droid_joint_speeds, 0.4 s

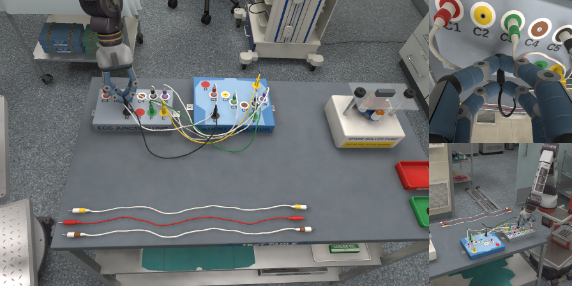R joints -19 25 118 -28 49 44, 717 60 93, -3 -39 -92, 100 -6 0, 0, tips 18 -6 146, 18 5 146, -18 9 147, -18 -8 147. Torso joints 417. Base. Camera 705 -570 767, 25 49 -84, 93 -35 8

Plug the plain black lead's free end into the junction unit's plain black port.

[0.00, 0.02, 0.01, -0.01, -0.03, 0.02, 1.00, 0.000, 0.000, 0.000, 0.000, 0.000, 0.000, 0.000, 0.000, 0.000, 0.000, 0.000, 0.000, 0.000, 0.000, 0.000, 0.000]
